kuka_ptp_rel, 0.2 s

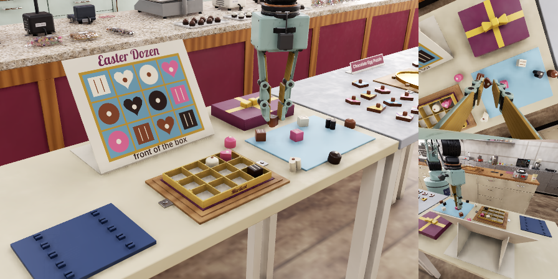R joints 37 37 96 0 46 83, 674 -481 88, 0 0 -100, -87 49 0, 26. Torso joints 41. Base. Camera 1464 247 503, -56 -71 -42, -78 62 0

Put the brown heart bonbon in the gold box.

PTP_REL {A1 -2.81, A2 1.43, A3 -3.36, A4 -0.23, A5 2.11, A6 14.83}
GRIP(26.0)
